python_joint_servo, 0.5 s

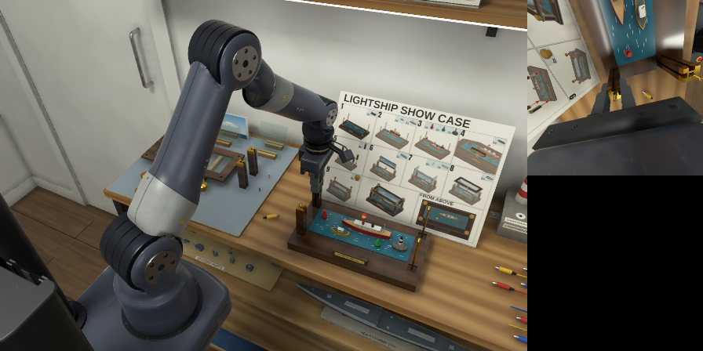R joints 17 46 83 0 52 72, 524 -143 99, 0 0 -100, -100 -2 0, 20. Torso joints 575. Base. Camera -265 -458 877, 65 39 -66, 47 -88 -6
arm.servo_j([0.299, 0.801, 1.441, -0.003, 0.901, 1.258])
arm.gripper.move(0.020)
torso.move(0.575)
base.move(0.000, 0.000, 0.000)

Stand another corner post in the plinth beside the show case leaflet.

arm.servo_j([0.301, 0.801, 1.442, 0.001, 0.899, 1.253])
arm.gripper.move(0.030)
base.move(0.000, 0.000, 0.001)
